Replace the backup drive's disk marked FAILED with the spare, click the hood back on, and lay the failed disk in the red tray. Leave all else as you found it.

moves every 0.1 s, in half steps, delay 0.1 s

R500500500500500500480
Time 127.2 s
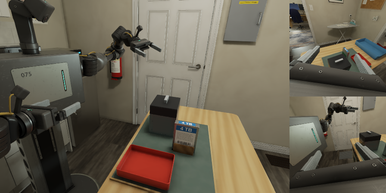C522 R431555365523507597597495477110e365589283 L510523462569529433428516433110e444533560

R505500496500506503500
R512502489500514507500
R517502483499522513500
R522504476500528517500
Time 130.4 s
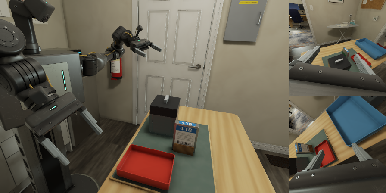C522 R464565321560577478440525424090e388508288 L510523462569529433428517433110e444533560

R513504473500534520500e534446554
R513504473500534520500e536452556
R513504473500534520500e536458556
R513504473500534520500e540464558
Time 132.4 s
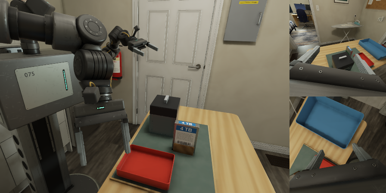C522 R484567324521589460411500455090e418492320 L504523481577529443437516424110e429533567

R500500503 B500500561
L500498503 B500500567
R500500503 B500500572
B500500577
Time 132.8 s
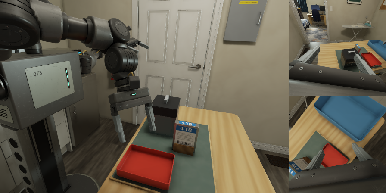C522 R503567351528589465422500437090e438492333 L490523508587529460454516413110e400533577

B500500579
L497500500 B500500580
R500500500500498500500 B500500581
B500500579
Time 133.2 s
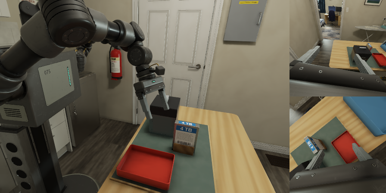C522 R517567386536589473440500420090e458492353 L466523536594529482476516404110e362533580

B500500575
R500500497 B500500572
B500500566
B500500560
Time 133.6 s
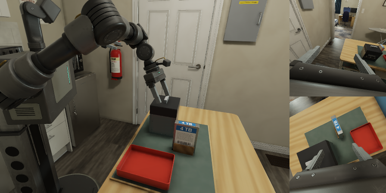C522 R522567415541589480456500410090e472492375 L444523553596529500495516402110e329533576

B500500551
L502500499 B500500542
R500500497 L503500498 B500500534
B500500524
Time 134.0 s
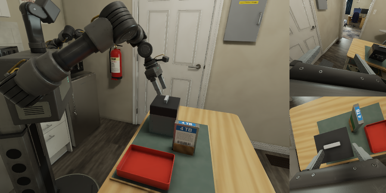C522 R522567436543589486469500405090e478492389 L426523562595529512508516402110e309533570

R502500496500502500500 B500500514
R501500494 L503498498
hold
hold
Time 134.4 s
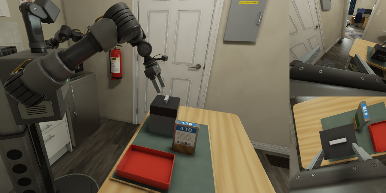C522 R522567439543589486470500405090e479492392 L423523563595529515510516402110e306533569

hold
hold
R504508499500500500494
R511518495e502502499
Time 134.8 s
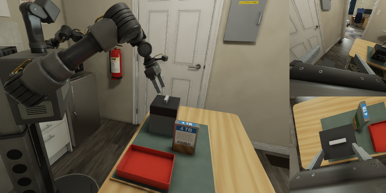C522 R522567439543589486470500405090e479493392 L423523563595529515510516402110e306533569

R520530490e500502500
R525538490e501502502
R524544492e505508504
R522544494e510514503
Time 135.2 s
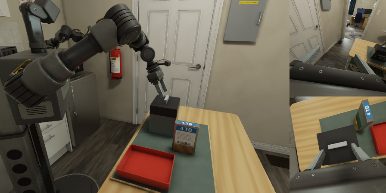C522 R527576437543589486470500405084e479494392 L424523563595529515510516402110e306532569

R518536494
R512526493500500500473
R508514497
R503506498
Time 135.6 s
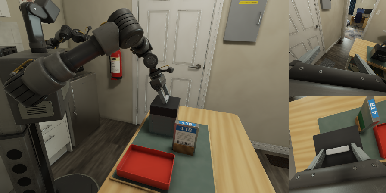C522 R530581436543589486470499405073e481497392 L424523563595529515510516402110e306532569

hold
hold
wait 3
R499488498
R499472498
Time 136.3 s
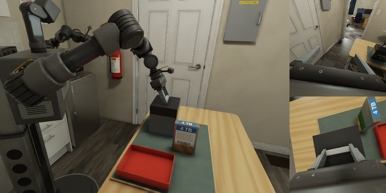C522 R530581436543589486470500405069e481497392 L424523563595529515510516402110e306532569

R500440500e476464498
R505424496e464448501
R526432488e472460498
R552454477e491486494
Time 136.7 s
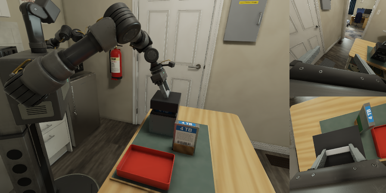C522 R532568435543589486470500405069e476489392 L423523563595529515510516402110e306532569

R583480464e514516492
R601494456
R608500451
R608500451
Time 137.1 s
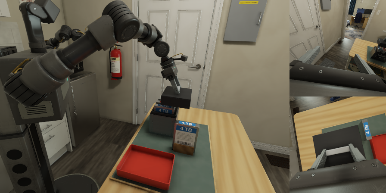C522 R551566427542590486470499405069e480494392 L424523563595529515510517402110e306532569

R606504455e528566524
R600520457e531586536
R577552466e532592531
R552584477e529586513
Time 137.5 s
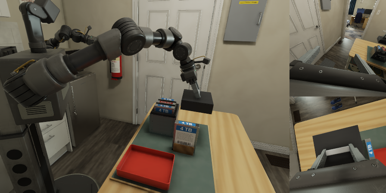C522 R570570418543589486470500405069e486510398 L424523563595529515510516402110e306532569

R525604490e527574490
R508614497
R500614500
R498614501
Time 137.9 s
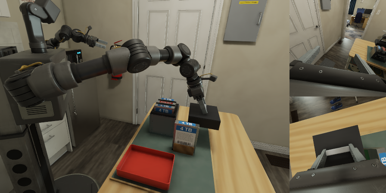C522 R574593417543589486470499405069e491524396 L424523563595529515510517402110e306533569

R498596501
R498578501e510554493
R498548501
R499528498
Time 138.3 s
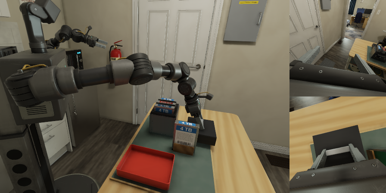C522 R574609417543589486470500405069e493535395 L424523563595529515510516402110e306533569

R499508498
R497502500
hold
hold
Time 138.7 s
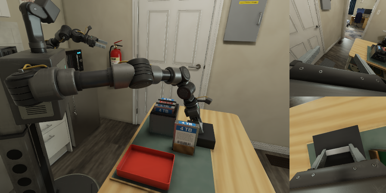C522 R574611417543589486470500405069e493536395 L424523563595529515510516402110e306533569

R500502500500502500515
R500500500
hold
R500498500
hold
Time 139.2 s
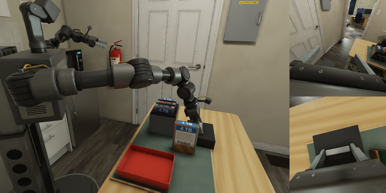C522 R574611417543589486469500405084e493536395 L424523563595529515510516402110e306533569

R500496500
R494486502
R486472505500500500460
R473444510500500500460
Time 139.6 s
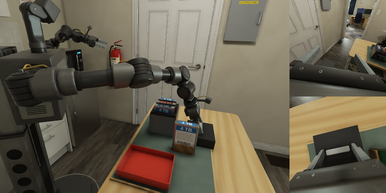C522 R572608418543589486469500405084e493533394 L424523563595529515510516402110e306533569

R461420514500500500460
R453402517502500499464
R451398518
R443402524500498500500e476414490
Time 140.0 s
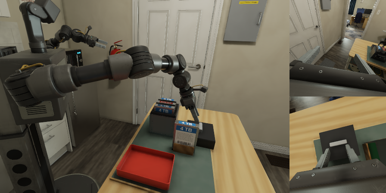C522 R565592421544589486469500405044e492518388 L424523563595529515510516402110e306533569

R434412528e468410501
R419432534e462410505
R407452538e461422508
R399474541497500500500e460434517
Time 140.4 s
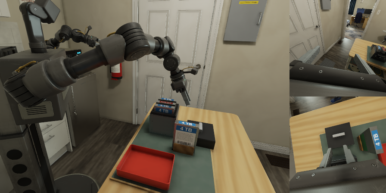C522 R548575428544589487470500404036e484500388 L424523563595529515510516402110e306533569

R396490544e464448521
R402500542e463454527
R413504536e468464528
R437504526
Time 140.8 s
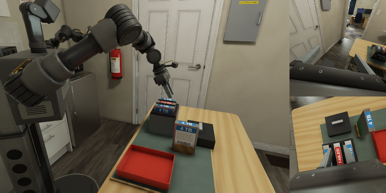C522 R530574435545588486470500404036e477491393 L424523563595529515510516402110e306533569

R463502514
R486502505
hold
hold
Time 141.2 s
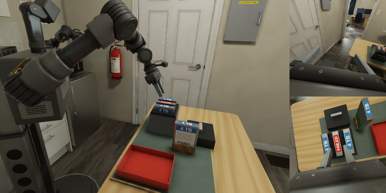C522 R523574438545588486470500405036e476490394 L424523563595529515510517402110e306533569

hold
hold
hold
R503508498
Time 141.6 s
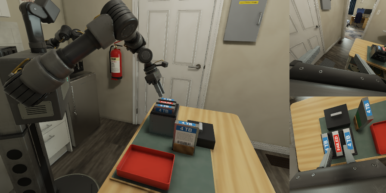C522 R523574438545588486470499404036e476490394 L424523563595529515510516402110e306533569

R509520499502500499500
R516532495
R521540495
R524546492
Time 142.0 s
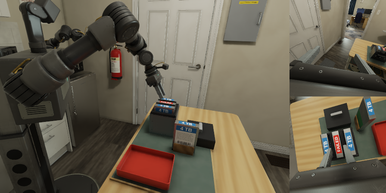C522 R526580437545588486470500404036e479494394 L424523563595529515510516402110e306533569

R524546492
R518536494
R512526496500500500478
R508514497
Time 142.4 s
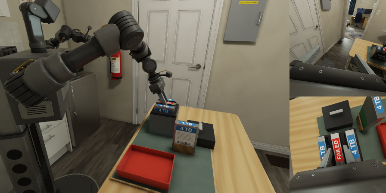C522 R530588436545588486470500405036e482499394 L424523563595529515510516402110e306533569

hold
hold
hold
hold
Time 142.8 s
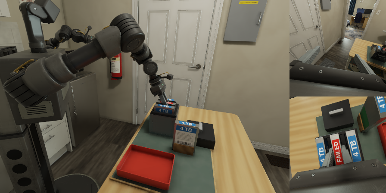C522 R530589436545588486470500405026e482500394 L424523563595529515510516402110e306533569

hold
R500486500
R500466500
R500432500
R499406498e467446492
R497390500e461440494
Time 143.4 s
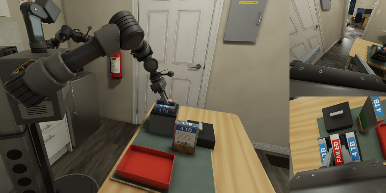C522 R531578436544589486470500405026e479493393 L424523563595529515510517402110e306533569

R497386500e458440496
R497382500500502497500
R496384495502504499500e449444505
R488408477501510502500e454450494
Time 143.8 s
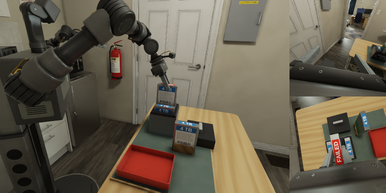C522 R530557436544589486469500405026e470482393 L424523563595529515510516402110e306533569

R481436450502516503500e467458472
R471466422502518503500e476460440
R464488400504518505500e477462418
R460496391504518505500e482468407
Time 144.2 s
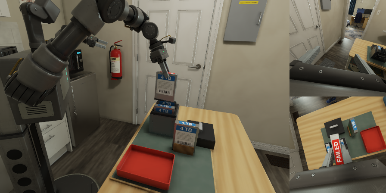C522 R526546425540590483460501409026e464473382 L424523563595529515510516402110e306533569

R458500392504520505500e487480403
R459510403504520505500e494492410
R464530417503520508500e502506424
R476560443503522508500e522522452
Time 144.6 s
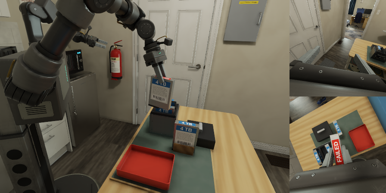C522 R517549401534592480446502416026e463471363 L424523563595529515510517402110e306533569

R486590471503522508500e542540479
R493606490502520506500e552550500
R494610499502518506500e553554508
R496608501504516505500
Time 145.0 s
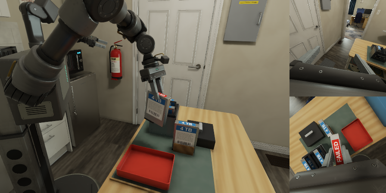C522 R515570397527594477434501425026e473481362 L424523563595529515510517402110e306533569

R496604501504514505500
R496586501502508503500
R497566500
R498540501
